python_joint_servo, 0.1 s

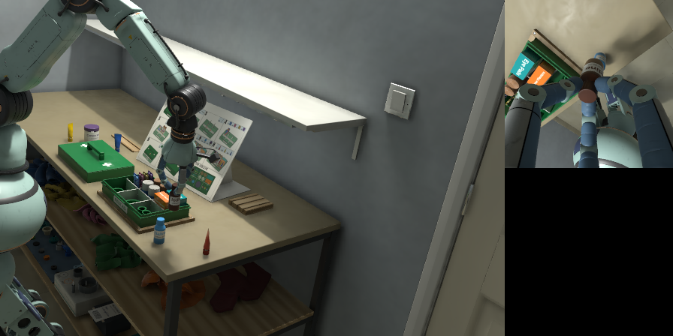R joints 51 25 105 18 52 105, 313 -332 177, 6 16 -99, -97 -21 -10, 16, tips 0 -16 146, 14 8 147, -13 8 146. Torso joints 286. Base. Camera -406 -1406 779, 63 68 -38, 77 -63 14
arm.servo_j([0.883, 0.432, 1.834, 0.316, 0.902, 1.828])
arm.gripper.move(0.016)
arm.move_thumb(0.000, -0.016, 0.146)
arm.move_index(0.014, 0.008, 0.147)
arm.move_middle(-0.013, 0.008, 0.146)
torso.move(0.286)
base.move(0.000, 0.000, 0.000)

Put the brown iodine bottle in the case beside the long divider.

arm.servo_j([0.770, 0.333, 1.976, 0.294, 0.855, 1.742])
arm.gripper.move(0.001)
arm.move_thumb(0.000, -0.007, 0.142)
arm.move_index(0.004, 0.002, 0.141)
arm.move_middle(-0.004, 0.002, 0.140)
